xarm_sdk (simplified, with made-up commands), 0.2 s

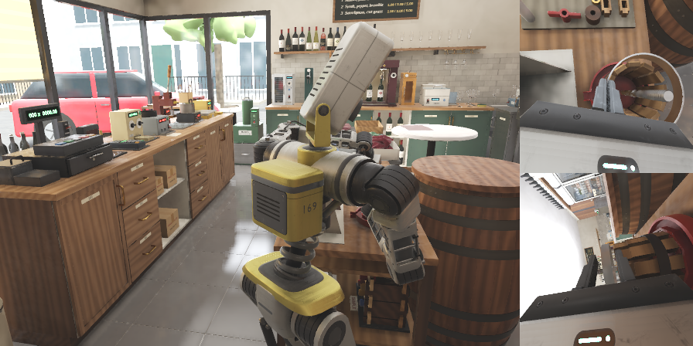R 562 83 175, 98 20 0, 0 0 -100, 32. L 595 244 192, 50 24 -83, 41 -91 -1, 3. Base. Camera -635 -661 645, 57 77 -28, 80 -60 -2
right.set_servo_cartesian([561.5, 83.2, 174.5, -90.2, -0.1, -78.5])
right.set_gripper_position(251)
left.set_servo_cartesian([594.7, 244.5, 191.6, -179.4, -33.9, 24.2])
left.set_gripper_position(22)
base.move(0.0, 0.0, 0.0)

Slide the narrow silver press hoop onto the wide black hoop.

right.set_servo_cartesian([569.1, 96.3, 175.9, -90.6, -0.3, -78.0])
left.set_servo_cartesian([593.8, 245.3, 187.7, -179.7, -34.0, 24.4])
left.set_gripper_position(0)
